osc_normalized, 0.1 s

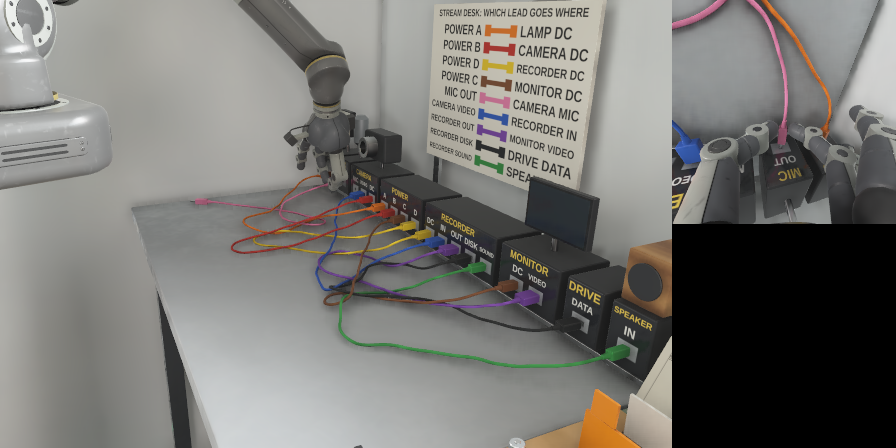R 740 175 906, 24 25 -94, 22 93 30, 12, tips 0 -20 176, 30 94 176, 0 16 178, -30 94 177. Base. Camera -112 -824 1267, 62 71 -34, 75 -66 0

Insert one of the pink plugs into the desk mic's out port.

[-0.021, 0.010, -0.008, -0.010, -0.041, -0.014, 0.84, 0.000, 0.000, 0.000, 0.000, 0.000, 0.000, 0.000, 0.000, 0.000, 0.000, 0.000, 0.000, 0.000, 0.000, 0.000]
